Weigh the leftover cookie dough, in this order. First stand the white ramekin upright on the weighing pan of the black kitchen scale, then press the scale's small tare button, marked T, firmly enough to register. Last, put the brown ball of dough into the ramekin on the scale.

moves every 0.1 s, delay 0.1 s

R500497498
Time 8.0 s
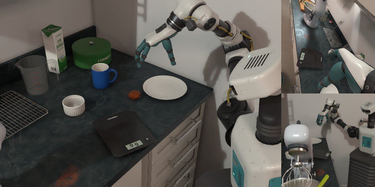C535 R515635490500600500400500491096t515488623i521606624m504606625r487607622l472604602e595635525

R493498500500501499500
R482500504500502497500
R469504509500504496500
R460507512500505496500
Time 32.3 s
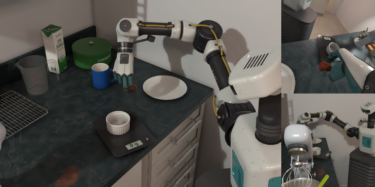C535 R490677514506600507484508402025t515526624i524566625m507566624r490541561l478540555e565625522

R487490443500514503500r500500502l501499502
R487491442500514503500i500499500m500499500r500500502
R488493447500513503500t500502499i500498499m500498499l500500502
R489497452500511503500r500500502
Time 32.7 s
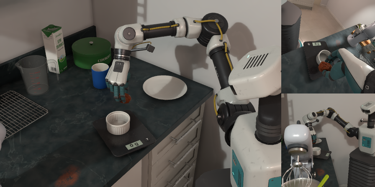C535 R485675495505600507468508406025t515526625i524566626m507567625r490541563l479539557e566617518

R492505466499508502500m500498500l500500501
R495513480499505501500i500499500
R498512491499503501500t500501500
hold
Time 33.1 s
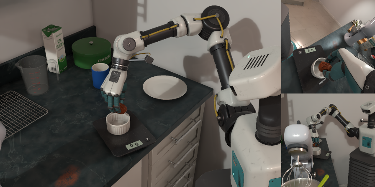C535 R482678483504600507459508409024t515527624i524565625m507565625r490541565l479539558e564608511

hold
hold
hold
R500498499
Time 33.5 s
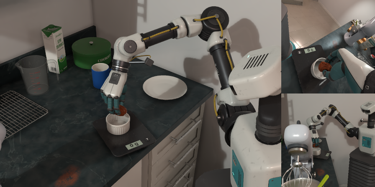C535 R482678483503600506458507409024t515526624i524565625m507565625r490541565l479539558e564609512

R499499500
hold
hold
hold
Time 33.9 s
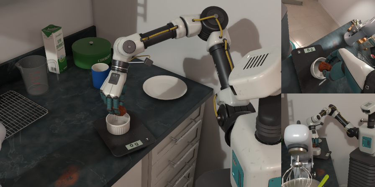C535 R481679483503600506458507409023t515526624i524565625m507565625r490541565l479539558e564608511

R501507498
R500518498
R500525499
R500525500
R500520499
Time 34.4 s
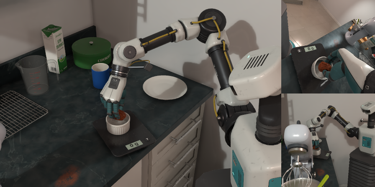C535 R481685483503600506458507409023t515526624i524565625m507565625r490541565l479539558e562612514

R501514498
R501506498
hold
hold
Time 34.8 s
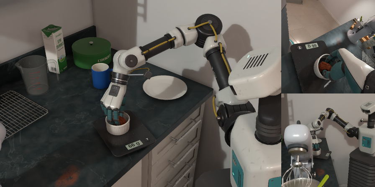C535 R481691483503600506458507409023t515526624i524565625m507564625r490541565l479539558e562618518

R501497499
R501494499t500499500i500502500m500503500l500500501
R501490499t500496500i500506500m500507500r500499501
R500486499t500494500i500508500m500508500
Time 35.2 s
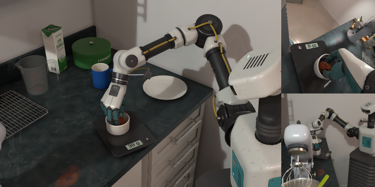C535 R481691483503600506458507409024t515526624i524565625m507565625r490541565l479539559e562618518

R501478499503498501500m500506500
R501470499505497502500t500497500
R502460502505497503500
R502455506504498503500
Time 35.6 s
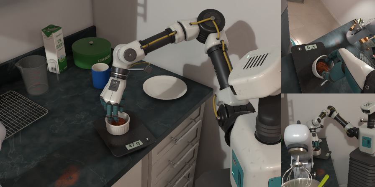C535 R481683483502600510460509409037t515521624i524573625m507573625r490540566l478539559e562610512

R504456510502499504500
R505461511501500504500
R507470511499501503500
R507478510499502502500
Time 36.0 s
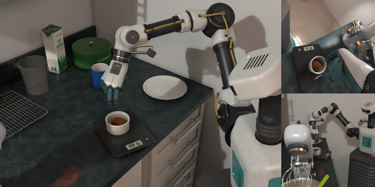C535 R482667487496599513461511408038t515520624i524573625m507573625r490540566l478539559e568605509

R505487506
hold
hold
hold
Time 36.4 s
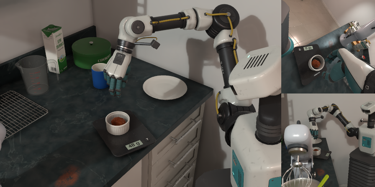C535 R483662490495599512459509409038t515520624i524573625m507573625r490540566l478539559e572606511

hold
hold
hold
hold
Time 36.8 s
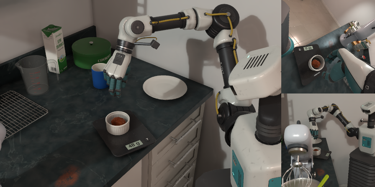C535 R483662490495599512459509409038t515520624i524573625m507573625r490540566l478539559e572606511

hold
hold
hold
hold
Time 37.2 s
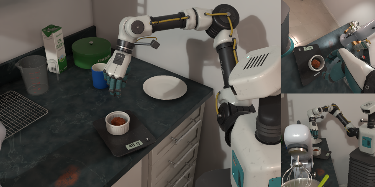C535 R483662490495599512459509409038t515520624i524573625m507573625r490540566l478539559e572606511

done
